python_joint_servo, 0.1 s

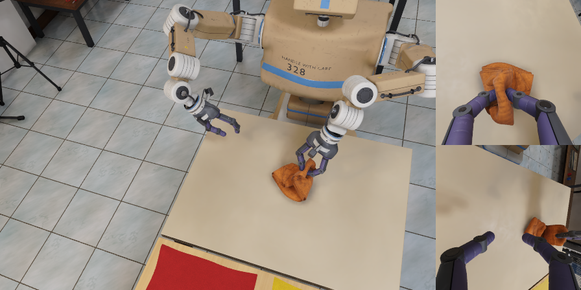R joints 139 33 -129 78 -51 66 59, 459 -208 902, -13 57 -81, 0 82 58, 43, tips 0 -30 146, 0 29 146. L joints 128 13 -103 81 -62 22 -123, 512 48 873, 25 -35 -90, -38 -89 24, 2, tips 0 2 143, 0 -16 144. Torso joints 276. Base. Camera 1154 95 1894, -52 -26 -81, -33 94 -9
right.servo_j([2.420, 0.572, -2.258, 1.359, -0.898, 1.151, 1.035])
right.gripper.move(0.043)
right.move_thumb(0.000, -0.030, 0.146)
right.move_index(0.000, 0.029, 0.146)
left.servo_j([2.228, 0.224, -1.790, 1.418, -1.088, 0.387, -2.147])
left.gripper.move(0.002)
left.move_thumb(0.000, 0.002, 0.143)
left.move_index(0.000, -0.016, 0.144)
torso.move(0.276)
base.move(0.000, 0.000, 0.000)

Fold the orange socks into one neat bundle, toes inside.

right.move_index(0.000, 0.030, 0.146)
left.servo_j([2.160, 0.193, -1.780, 1.363, -1.007, 0.435, -2.236])
left.gripper.move(0.000)
left.move_thumb(0.000, -0.021, 0.127)
left.move_index(0.000, 0.021, 0.122)
